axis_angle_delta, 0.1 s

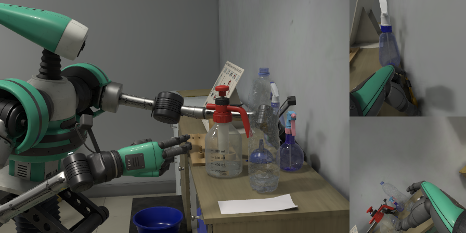R 491 -211 1057, 19 98 -1, 98 -18 9, 87, tips 15 -4 125, 23 97 126, 6 98 125, -10 40 66, -22 39 59. L 767 377 880, 62 20 -76, 32 -95 1, 72, tips 15 12 123, 15 -105 124, 6 -44 74, -10 -41 66, -21 -39 59. Base. Camera 806 -1167 1331, -29 94 -21, 96 28 -5

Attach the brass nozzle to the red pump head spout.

right position: 0.0 0.0 0.0; thumb: 0.0 0.0 0.0; index: 0.0 0.0 0.0; middle: 0.0 0.0 0.0; ring: 0.0 0.0 0.0; little: 0.0 0.0 0.1
left position: 0.2 0.1 -0.6; rotation: 0.75 -0.66 -0.10 0.1; gripper: 7.1; thumb: 0.0 -0.1 0.0; index: 0.0 0.0 0.0; middle: 0.0 0.0 0.0; little: 0.0 0.0 0.0
base: 0.0 0.0 0.0
